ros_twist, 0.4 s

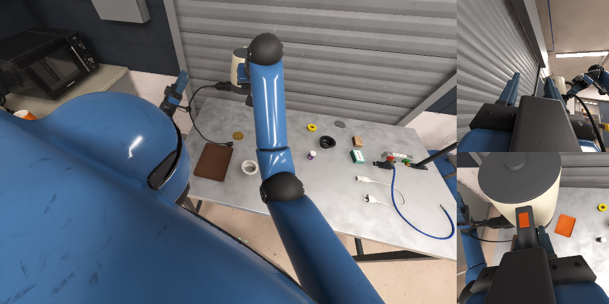R 524 368 1271, 44 48 -76, 72 -69 -2, 24. L 453 663 1215, 55 -28 78, -55 -83 9, 52. Base. Head 43 54. Camera 82 51 1609, 42 40 -81, 68 -73 0

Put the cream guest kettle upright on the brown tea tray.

right_twist: {linear: {x: 0.000, y: 0.000, z: 0.000}, angular: {x: 0.00, y: 0.00, z: 0.00}}
right_gripper: {position: 0.000}
left_twist: {linear: {x: 0.000, y: 0.000, z: 0.000}, angular: {x: 0.00, y: 0.00, z: 0.00}}
left_gripper: {position: 0.052}
cmd_vel: {linear: {x: -0.132, y: -0.193}, angular: {z: 0.414}}
head: {pan: 0.00, tilt: 0.00}
